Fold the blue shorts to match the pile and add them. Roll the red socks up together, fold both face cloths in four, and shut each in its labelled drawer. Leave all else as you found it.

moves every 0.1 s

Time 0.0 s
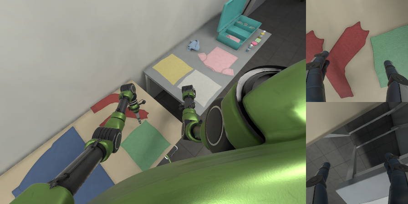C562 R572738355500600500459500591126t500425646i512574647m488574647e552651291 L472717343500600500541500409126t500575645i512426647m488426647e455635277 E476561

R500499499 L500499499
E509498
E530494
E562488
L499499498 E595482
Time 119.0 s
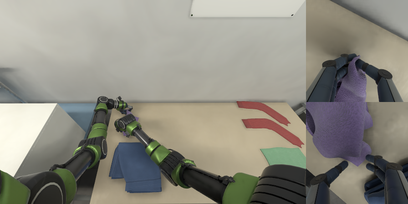C552 R452713347500600500589500454042t500470646i512529647m488529646e526644276 L456707390536591521591461514000t500504640i512491645m488492645e438641294 E500552

hold
hold
hold
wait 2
R501501499i500500499
hold
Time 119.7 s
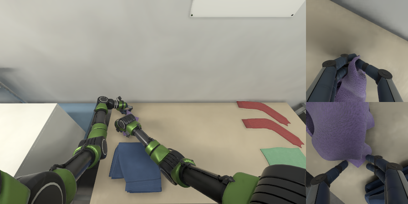C552 R451714348500600500589500454042t500470646i512528646m488529646e526644277 L456707390536591521591461514000t500503640i512491645m488492645e438641294 E500552

R501501499
R501501499i500501500
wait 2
R501501499
Ri500501501
hold
R501501499t500505500i500497501m500497501
Ri500496501m500496501
Rt500506499m500495500
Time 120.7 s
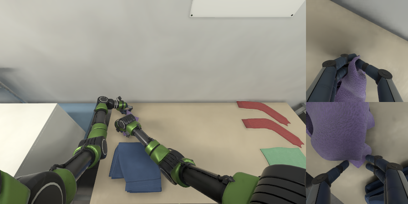C552 R451714348500600500589500454037t500473646i512528646m488527647e526644277 L456707390536591521591461514000t500503640i512491645m488492645e437641294 E500552

Rt500504500i500495500m500495500
Rt500501500i500499500m500499500
Rt500511497i500491498m500491498
Rt500521491i500484495m500483494
Rt500528486i500477492m500477491
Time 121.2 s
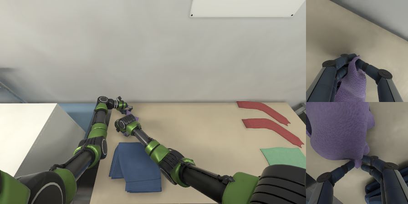C552 R451715348500600500589500454014t500486642i512518644m488516645e526644277 L456707390536591521591461514000t500503640i512491645m488492645e437641294 E500552

Rt500522489i500481494m500481493
R501500499t500513495i500487496m500488496
Ri500488496m500490497
R501501499t500510496i500487495m500489496
Rt500511495i500486494m500488495
R500501499m500488495
Rt500512494i500486494m500487495
Ri500485494m500487494
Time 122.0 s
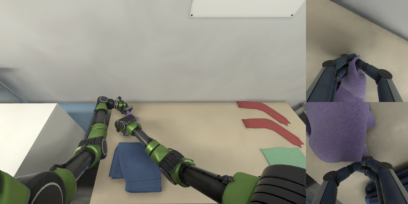C552 R451715348500600500589500454000t500501638i512507643m488503643e526644277 L456707390536591521591461514000t500503640i512491645m488492645e437641294 E500552

R501502499t500513493
Ri500484493m500487493
Rt500514492m500486493
hold
hold
R501502498t500514491i500483492
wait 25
R501496497
R501493494
R500490492t500515491
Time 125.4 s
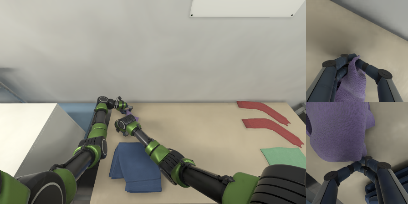C552 R451714347500600500589500454000t500501639i512506644m488502643e526644277 L456707390536591521591461514000t500503640i512491645m488492645e438641294 E500552

R500488492m500486492
R500486492
R500486492499500500500
R500486492
R500487493
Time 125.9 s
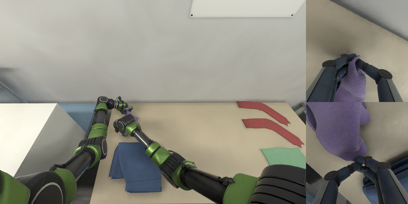C552 R451710344500600500589500454000t500501639i512506644m488502643e527645274 L456707390536591521591461514000t500503640i512491645m488492645e438641294 E500552

R500491494
R500494496
hold
hold
hold
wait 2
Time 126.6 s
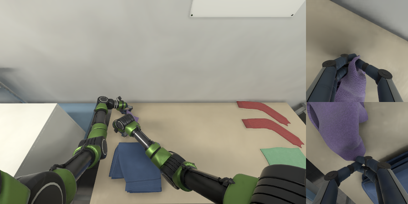C552 R451707343500600499589500454000t500501639i512506644m488502643e527646274 L456707390536591521591461514000t500503640i512491645m488492645e438641294 E500552

R502493498501500500500 L501493498501499500500
R504488496502500500500 L501488498
R505483495503500500500 L501483497502499501500
R505482494503500500500 L501481497502499501500
R505481494503499500500 L501481496502499501500
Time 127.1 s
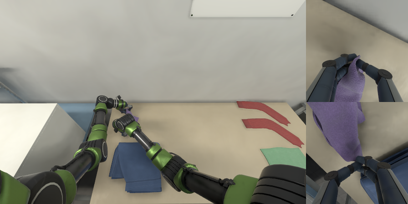C552 R452704342500600501589501454000t500501639i512506644m488502643e529647271 L456704390535591522591461514000t500503640i512491645m488492645e438643291 E500552

R505481494503499500500 L501481497502499501500
R505481495503499500500 L501481497502499501500
R506482494 L502481497502498501500
R505481494503499500500 L502481497
R505481494503499500500 L502481497501498501500
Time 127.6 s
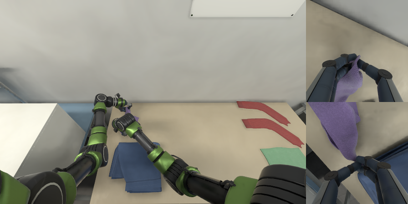C552 R453697340500600505589503455000t500501639i512506644m488502643e531649269 L456696389534591526591462515000t500503640i512491645m488492645e439645287 E500552

R505481494503499500500 L501481497501499501500
R506481494503500500500 L501481497502499501500
R505481494503500500500 L501481497502499501500
R505481494503499500500 L501481497502499501500
R505481494503499499500 L501481497502499501500
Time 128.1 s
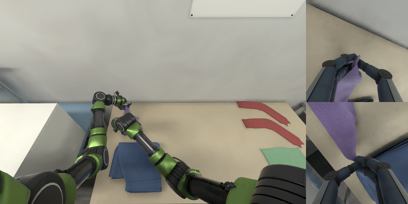C552 R455689338500600510590505456000t500501639i512506644m488502643e533650266 L456688388532590528591463516000t500503640i512491645m488492645e440646285 E500552

R505481494503499499500 L501481497502499501500
R505481494 L502481497502499501500
R505482494503500500500 L502482497502498501500
R504486496 L501486498501499501500
R503492497
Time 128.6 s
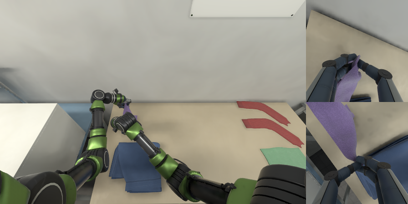C552 R457682336500599514590506457000t500501639i512506644m488502643e534651265 L456682388530590531592464517000t500503640i512491645m488492645e440647283 E500552

hold
hold
L501499499
hold
hold
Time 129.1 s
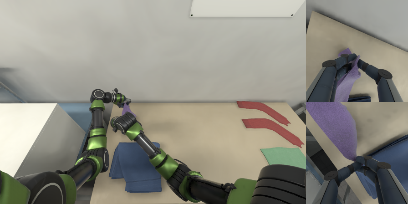C552 R457681336500599514590506457000t500501639i512506644m488502643e534651264 L456681388530590531592464517000t500503640i512491645m488492645e440647283 E500552

hold
hold
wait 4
R507490499502497500500 L500490500501498501500
R513482499504494499500 L499482502501496501500
R518475500505492499500 L499475502501494501500
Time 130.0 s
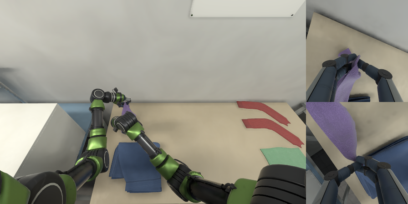C552 R458679336500599516591507459000t500501639i512506644m488502643e535651264 L456679388529590532592464518000t500503640i512491645m488492645e441647283 E500552

R520473499506491498500 L499473502501493501500
R520473499506491498500 L499472502502493502500
R520472500506491498500 L498472503502493502500
R519472500506492498500 L498471503502493502500
R520473500506492498500 L498472503501493501500
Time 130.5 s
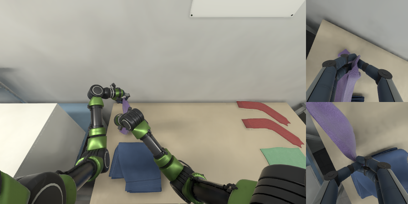C552 R466668337500597524595508471000t500501639i512506644m488502643e538652263 L455668390524590536590466526000t500503640i512491645m488492645e441648283 E500552

R522476503506491498500 L497475500501493501500
R523480506506490497500 L495479497500493501500
R524482509506490496500 L494481495499492501500
R524483509506490496500 L493483494499492501500
R524484510506491496500 L493483494499492501500
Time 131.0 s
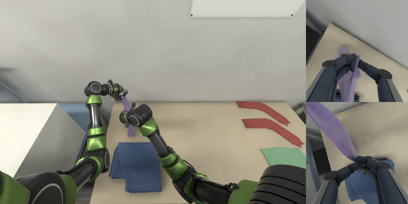C552 R473661339500595531598506483000t500501639i512506644m488502643e540653263 L453660389519590538588467534000t500503640i512491645m488492645e441648283 E500552

R524484510506491496500 L493484493499492501500
R524484510506491496500 L493483493498492501500
R524484510506490496500 L494483493498492501500
R525484510507490496500 L494483494498492501500
R524484510507490496500 L494483494499492501500
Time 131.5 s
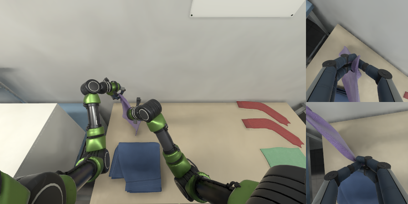C552 R484654344500592540600501498000t500501639i512506644m488502643e542653265 L449654387513591538583469546000t500503640i512491645m488492645e441648282 E500552

R525484510507491496500 L493484494499492501500
R524485511506491496500 L493484493499492501500
R523488515506490495500 L495487489499491501500
R521491520506490494500m500485492 L498490486499491500500
R520493524506490493500 L500492483499491500500
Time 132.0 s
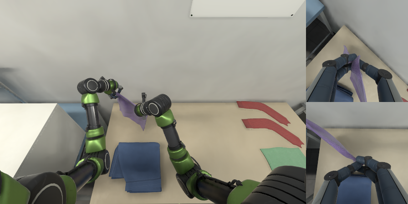C552 R492649349499588547599496510000t500501639i512506644m488502643e544653267 L447649384509592538578470554000t500503640i512491645m488492645e441648281 E500552

R519494526506490493500 L500493481500491500500
R519495526506490493500 L501494480500491500500
R519495527507489493500 L501495480500492500500
R519495526507489493500 L501495480499492500500
R520495527507489493500 L501495480499492501500
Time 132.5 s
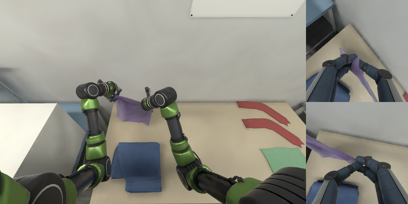C552 R500646361500583556596484524000t500501639i512506644m488502643e545651273 L447646377504592538571470564000t500503640i512491645m488492645e443651275 E500552

R519495527506490494500 L501495480499491501500
R519495525506491494500 L500495481500491500500
R514497518504493495500t500516490 L500495486
Ri500484492 L500497492500496500500
R503499503501498499500 L501498496
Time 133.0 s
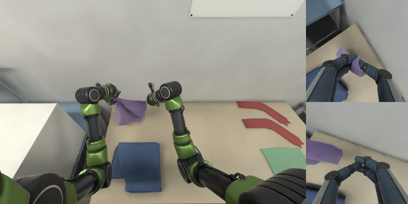C552 R506645370499579561591475534000t500503639i512504643m488502643e546649278 L446645370500592538564471571000t500503640i512491645m488492645e444653270 E500552

R501499500t500491506i500503503m500503503
Rt500492506i500501503m500502503
Rt500492505i500502502m500503502
Rt500505498i500492497m500493497
Rt500513493i500486493m500486493
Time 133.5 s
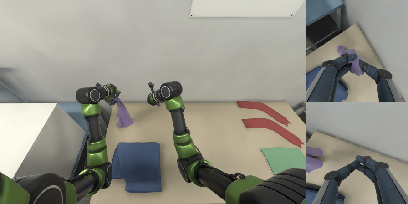C552 R506645371499579561590474534000t500499642i512505646m488504646e546649278 L447645370499593538563471572000t500503640i512491645m488492645e445653270 E500552

Rt500507497i500491496m500491496
Rt500499501i500497499m500497499
Rt500495502i500501500m500501500
hold
hold
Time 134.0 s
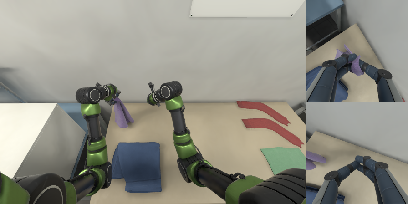C552 R506645371499579561590474534000t500498643i512505646m488504646e546649278 L447645370499593538563471572000t500503640i512491645m488492645e445653270 E500552

hold
hold
hold
Rt500497501
hold
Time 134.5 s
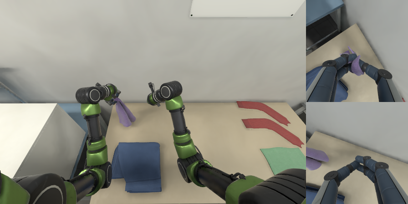C552 R506645371499579561590474534000t500498642i512505646m488504646e546649278 L447645370499593538563471572000t500503640i512491645m488492645e445653270 E500552

Rm500501500
hold
hold
hold
hold
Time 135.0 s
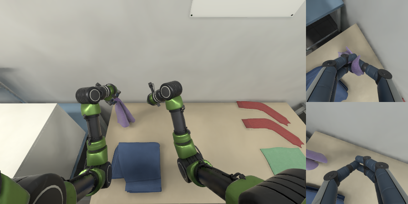C552 R506645371499579561590474534000t500498642i512505646m488504646e546649278 L447645370499593538563471572000t500503640i512491645m488492645e445653270 E500552

Rt500497501
hold
hold
hold
hold
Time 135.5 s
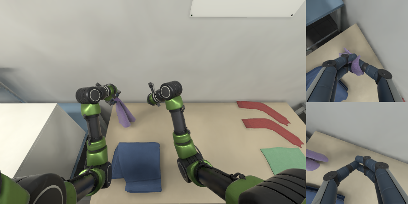C552 R506645371499579561590474534000t500497642i512505646m488504646e546649278 L447645370499593538563471572000t500503640i512491645m488492645e445653270 E500552

hold
hold
hold
hold
hold
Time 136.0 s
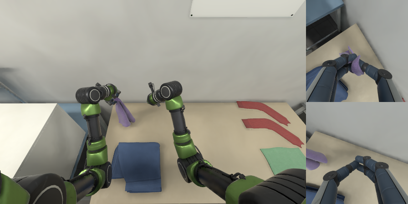C552 R506645371499579561590474534000t500497642i512505646m488504646e546649278 L447645370499593538563471572000t500503640i512491645m488492645e445653270 E500552

hold
hold
hold
hold
hold
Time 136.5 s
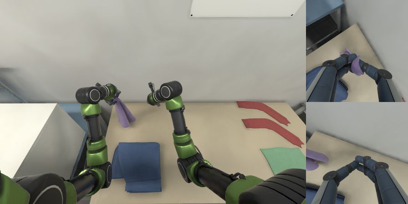C552 R506645371499579561590474534000t500496642i512505646m488505646e546649278 L447645370499593538563471572000t500503640i512491645m488492645e445653270 E500552

Ri500499500
hold
hold
hold
Rt500499501m500499500
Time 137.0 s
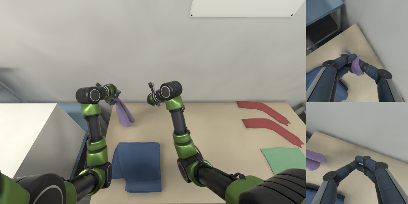C552 R506645371499579561590474534000t500496642i512504646m488505646e546649278 L447645370499593538563471572000t500503640i512491645m488492645e445653270 E500552

hold
hold
hold
hold
hold
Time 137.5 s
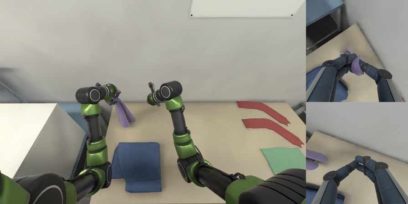C552 R506645371499579561590474534000t500496643i512504646m488504646e546649278 L447645370499593538563471572000t500503640i512491645m488492645e445653270 E500552

hold
hold
hold
Rm500499500
Rt500500501
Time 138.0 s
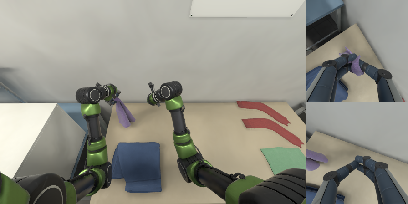C552 R506645371499579561590474534000t500496643i512504646m488504646e546649278 L447645370499593538563471572000t500503640i512491645m488492645e445653270 E500552

hold
hold
Rm500498499
hold
hold
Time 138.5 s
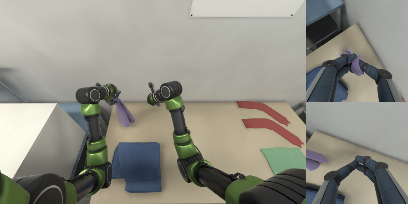C552 R506645371499579561590474534000t500497643i512504646m488504646e546649278 L447645370499593538563471572000t500503640i512491645m488492645e445653270 E500552

hold
hold
hold
hold
hold
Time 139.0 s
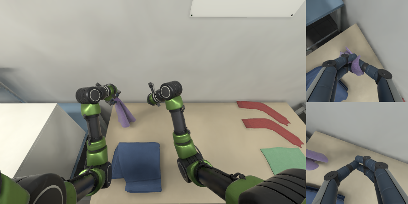C552 R506645371499579561590474534000t500497643i512504646m488504646e546649278 L447645370499593538563471572000t500503640i512491645m488492645e445653270 E500552

hold
hold
hold
hold
hold
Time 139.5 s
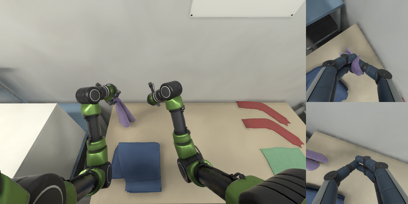C552 R506645371499579561590474534000t500497643i512504646m488504646e546649278 L447645370499593538563471572000t500503640i512491645m488492645e445653270 E500552

hold
hold
hold
hold
R502504499500498500500t500497501i500502500m500501500 L498500499502503507500
R502508499500496500500t500485502i500512501m500512501 L496501499503507513500
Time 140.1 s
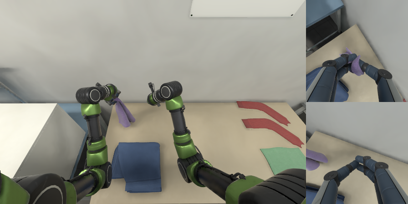C552 R506645371499579561590474535000t500496644i512505646m488505646e546649278 L446645370498592538564472571000t500503640i512491645m488492645e445653270 E500552

R503512499500494499500t500474502i500524501m500524501 L495501500504510518500
R503513499500493499500t500473501i500524500m500523500 L495500500504511520500
R504514499500493500500i500518499m500518499 L495499500504512521500
R503514499500493500500 L495498500504513521500
R503514499500493500500 L496498501504513521500m500519490
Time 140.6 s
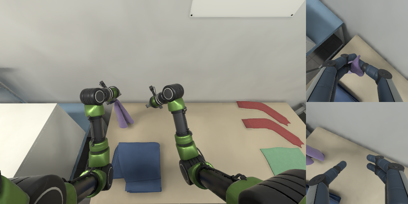C552 R507651371493579561586474544049t500466646i512532646m488531646e548650276 L443645371479586546581490557000t500503640i512491645m488492645e446653269 E500552

R503514498500493500500i500502500 L496497501504513521500
R503514498500493500500 L497496501504513521500
R503514498500494501500 L498495501504513521500
R503514498500494501500t500501500 L499494501504513521500
R503513497500493501500 L500494501503514520500
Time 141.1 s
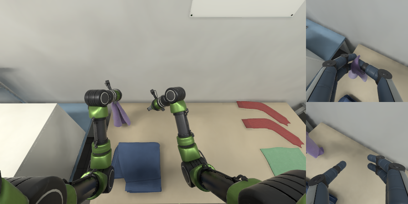C552 R508657371487579560582475551050t500466645i512533646m488533646e550651274 L442643372464575556590512542000t500503640i512491646m488492645e447654267 E500552

R503513497500493501500 L501493501503514520500
R502513496500493501500 L502493501503514520500
R502514496500493501500 L503493501503514520500
R502514496500493502500 L505493501502514520500
R502513496500494502500 L505492501502515520500
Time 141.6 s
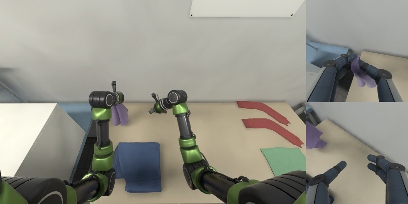C552 R509663369480579558577476559049t500466646i512533646m488533646e551652272 L442640373457562566590536525000t500503640i512491646m488492645e449654265 E500552

R502513496500494502500 L506492501502515520500
R502513496500494502500 L507492500502515520500
R502513495500493502500 L508493500501515520500
R503513495501494503500 L509493499501515519500
R502513494501494503500 L510493499501516519500
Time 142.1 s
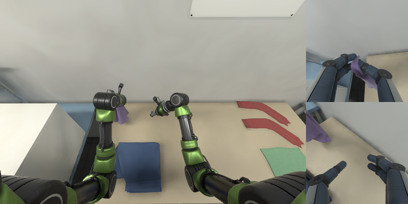C552 R509668368473578556572478566049t500466646i512533646m488533646e553653270 L445637374457548576580559508000t500503640i512491646m488493645e450655264 E500552

R502513495501494503500 L510493499501516519500
R502512494501494503500 L512494499501516519500
R502512494500494503500 L512494499500516519500
R502512494500494503500 L513495498500516519500
R502511494501494504500 L514495498500516519500
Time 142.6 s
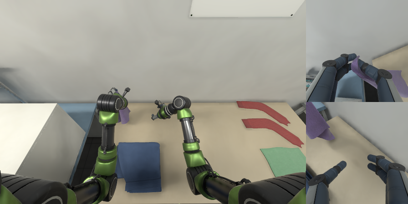C552 R510673366466577554568480571049t500466646i512533646m488533646e554654267 L450635374463538585564576493000t500503640i512491646m488493645e451655262 E500552

R502511494501494504500 L515496497500516518500
R502511493501494504500 L515496496499516518500
R501511493501495504500 L516497495499517518500
R501511492501495504500 L516497495499517518500
R501510493502495504500 L516499495498517518500
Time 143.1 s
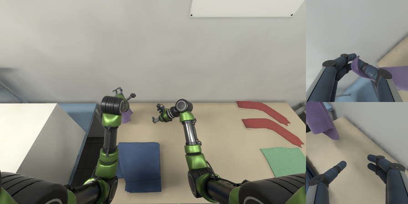C552 R510677364457574552563483576049t500466646i512533646m488533646e556654265 L456634373475531592540590481000t500503640i512491646m488493645e451655260 E500552

R502510493502495504500 L517499494498517518500
R502510493502495505500 L518500493498517518500
R501509492501495505500 L517501492498517518500
R501509492501496505500 L517501492498517518500
R501508492502496505500 L517502491497517518500
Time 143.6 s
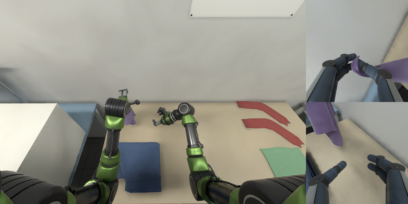C552 R510682361448569551559486580049t500466646i512533646m488533646e557655262 L464634371491529595508596472000t500503640i512491646m488493645e452656258 E500552

R501508492502496505500 L516503491497516517500
R501505494 L512503492497512512500
L507501495
hold
L501500499500501501500
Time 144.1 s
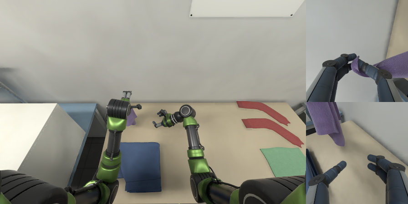C552 R510683360444566550557486581049t500466646i512533646m488533646e557655260 L468635369499531595492595469000t500503640i512491646m488493645e452656257 E500552

R500500499 L500499499
hold
hold
hold
B499496500
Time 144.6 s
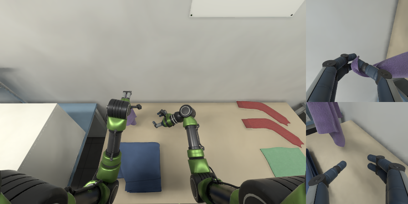C552 R510684359444566550557486581049t500466646i512533646m488533646e557655260 L468635369500531595491595469000t500503640i512491646m488493645e452656257 E500552

B498490500
B496484501
B494478501
B493471500
B492465500
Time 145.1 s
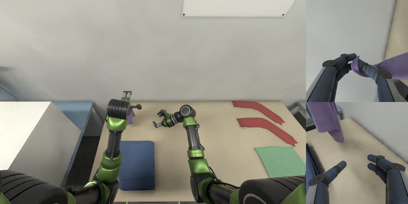C552 R511684359445567550557486581049t500466646i512533646m488533646e558655260 L468635369500531595492595469000t500503640i512491646m488493645e453656257 E500552

B490460501
B489455501
B488450501
B486446501
B485442502
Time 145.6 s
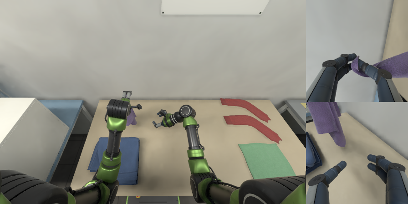C552 R511684359445567550557486581049t500466646i512533646m488533646e555655261 L468635369500531595491595469000t500503640i512491646m488493645e450656258 E500552

B485439502
B484435501
B483433501
B483431502
B483430502
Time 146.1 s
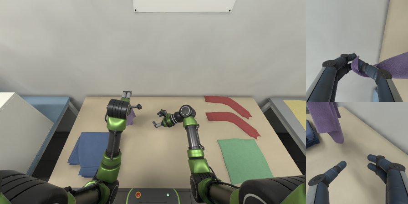C552 R510684359444566550557486581049t500466646i512533646m488533646e554655261 L468635369500531595491595469000t500503640i512491646m488493645e448656258 E500552

B483429501
B483429501
L500500499 B483429502
B483431502
B483433501
